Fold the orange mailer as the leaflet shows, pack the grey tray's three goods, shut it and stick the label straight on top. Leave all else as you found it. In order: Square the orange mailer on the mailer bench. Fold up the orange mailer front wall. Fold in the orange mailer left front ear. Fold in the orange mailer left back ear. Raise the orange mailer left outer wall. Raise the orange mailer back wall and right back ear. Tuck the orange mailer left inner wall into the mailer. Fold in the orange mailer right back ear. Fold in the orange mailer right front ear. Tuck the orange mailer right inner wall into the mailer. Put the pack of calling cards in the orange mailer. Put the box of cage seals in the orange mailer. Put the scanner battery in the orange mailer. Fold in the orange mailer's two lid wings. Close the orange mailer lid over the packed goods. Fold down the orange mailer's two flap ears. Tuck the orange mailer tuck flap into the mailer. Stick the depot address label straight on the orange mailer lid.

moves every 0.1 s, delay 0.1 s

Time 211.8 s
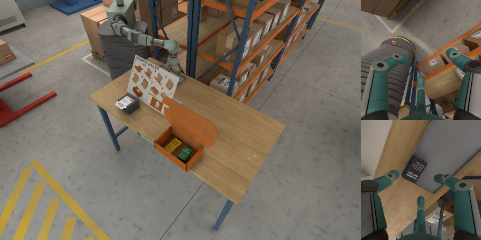C550 R490764592500600500558500582076t500442646i534520646m466520647e424702616 L434745845500600500573500569077t500566646i532482646m468481646e386715888

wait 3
R501520499
R502540498
R501550499
R500541499
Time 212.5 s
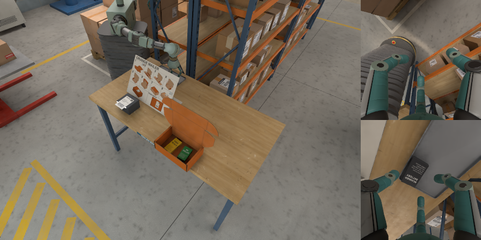C550 R491773592500600500558500582076t500442646i534520646m466520647e425706616 L434745845500600500573500569077t500566646i532482646m468481646e386715888

R499526500
R499513501
R500504503
R502500505
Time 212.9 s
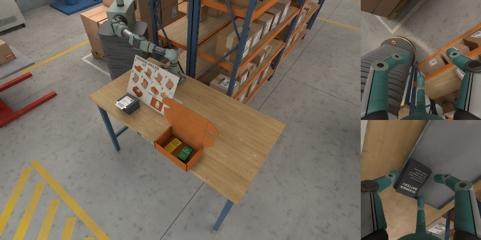C550 R491783591500600500558500582076t500442646i534520646m466520647e426713616 L434745845500600500573500569077t500566646i532482646m468481646e386715888

R503499507
R504499508
R504501508
R504502508t500499500
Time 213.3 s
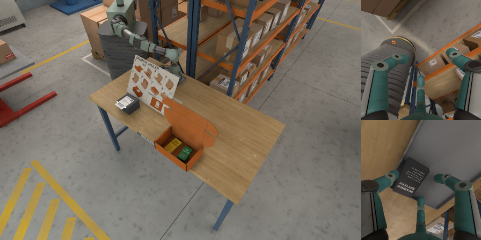C550 R493783594500600500558500582076t500442646i534520646m466520647e427713617 L434745845500600500573500569077t500566646i532482646m468481646e386715888

R503504506t500499501
R501504503
R499503501t500501501
Rt500502500
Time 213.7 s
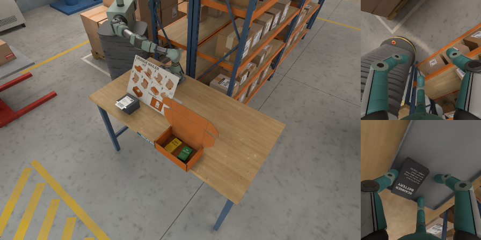C550 R494784596500600500557500582077t500440647i534520646m466520647e428714618 L434745845500600500573500569077t500566646i532482646m468481646e386715888

hold
Rt500501499
hold
Rt500506500i497498501m504498500
Rt500507500
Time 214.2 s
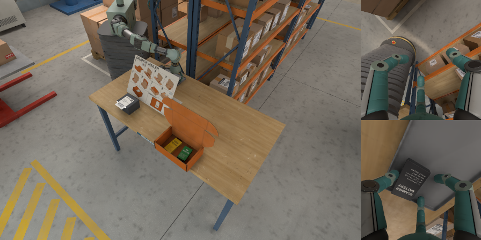C550 R494785596500600500557500582076t500442647i534520646m466520647e428714618 L434745845500600500573500569077t500566646i532482646m468481646e386715888

Ri496498500m504498500
Rt500498500i495497500m504497500
Rt500497500i495497500m504497500
Ri496497500m504498500
